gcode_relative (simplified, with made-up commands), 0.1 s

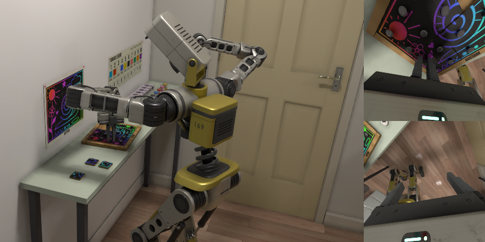R 269 -300 257, 0 0 -100, 0 -100 0, 110. L 402 109 34, -12 6 -99, -46 -89 0, 11. Base. Camera -942 1292 904, 57 -72 -39, -76 -65 9

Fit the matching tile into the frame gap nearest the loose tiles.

T2 G91 G1 X0.0 Y0.0 Z-0.5 A0.0 B0.0 C0.0 S26.3
